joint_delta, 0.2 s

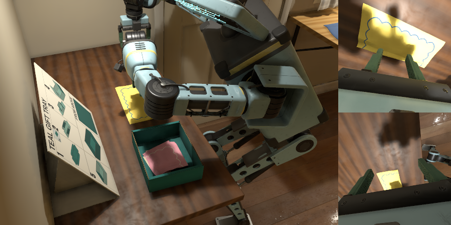R joints 142 52 -86 108 104 -101 -47, 495 -258 154, 3 1 -100, -97 -24 -3, 106. L joints 131 9 -86 91 96 -95 -73, 486 -24 77, 0 0 -100, 41 -91 0, 54. Torso joints 265. Base. Camera 473 998 823, -8 -76 -65, -100 9 2

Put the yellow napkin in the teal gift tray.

R503498501480506486484503 L494485498478487502432503 B500500500
